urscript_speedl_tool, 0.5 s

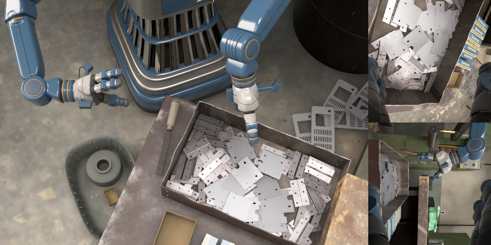R -169 1172 605, 100 -3 -1, -3 -100 0, 115, tips 0 -72 115, 15 70 117, -15 70 117. L 171 1166 520, 17 86 -48, 6 -50 -87, 115, tips 0 72 116, 15 -71 118, -15 -70 117. Camera 1409, 0 92 40, 100 0 0

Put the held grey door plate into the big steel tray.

halt
